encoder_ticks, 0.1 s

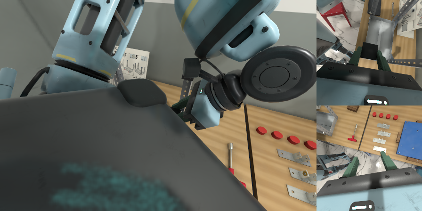R joints 129 79 -89 106 120 -80 149, 439 -354 384, 27 52 -81, 88 -47 0, 64. L joints 151 26 -119 128 138 -98 25, 244 205 323, -35 52 -78, 83 56 0, 43. Torso joints 479. Base. Head 57 49. Camera 103 65 578, 36 56 -75, 84 -54 0
3513,2949,1040,3253,3416,1134,3744,64,3771,2347,694,3509,3618,931,2332,43,479,0,0,2048,2700,2603

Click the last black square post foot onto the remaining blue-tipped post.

3516,2946,1042,3251,3416,1131,3745,64,3758,2354,686,3524,3595,962,2338,33,478,0,0,2048,2700,2603
